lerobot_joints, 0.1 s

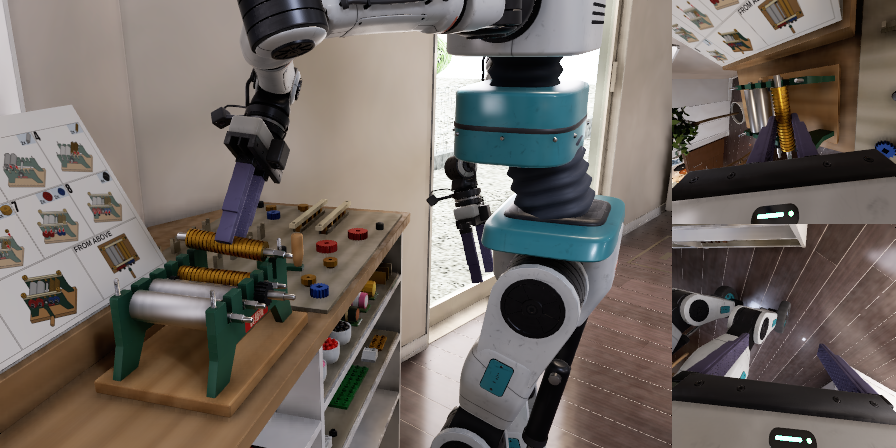R joints 54 57 -123 103 -111 40 -129, 165 -278 615, -30 14 -94, 4 -99 -16, 128. L joints 86 66 -109 122 59 -105 71, 348 439 893, -4 60 -80, 19 -78 -60, 28. Torso joints 389. Base. Camera -188 1108 1175, 46 -84 -30, -88 -47 -2
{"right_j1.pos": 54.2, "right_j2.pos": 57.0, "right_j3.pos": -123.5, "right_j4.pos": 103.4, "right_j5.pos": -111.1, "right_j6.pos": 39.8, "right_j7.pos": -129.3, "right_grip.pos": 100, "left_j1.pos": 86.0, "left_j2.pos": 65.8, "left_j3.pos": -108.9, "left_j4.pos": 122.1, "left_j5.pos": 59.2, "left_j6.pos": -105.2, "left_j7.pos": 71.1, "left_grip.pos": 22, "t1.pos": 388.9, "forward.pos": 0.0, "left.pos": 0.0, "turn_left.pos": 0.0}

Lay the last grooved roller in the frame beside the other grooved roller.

{"right_j1.pos": 54.2, "right_j2.pos": 57.0, "right_j3.pos": -123.5, "right_j4.pos": 103.4, "right_j5.pos": -111.1, "right_j6.pos": 39.8, "right_j7.pos": -129.3, "right_grip.pos": 100, "left_j1.pos": 85.7, "left_j2.pos": 65.7, "left_j3.pos": -109.2, "left_j4.pos": 122.5, "left_j5.pos": 58.9, "left_j6.pos": -105.3, "left_j7.pos": 71.9, "left_grip.pos": 0, "t1.pos": 389.1, "forward.pos": 0.0, "left.pos": 0.1, "turn_left.pos": 0.0}
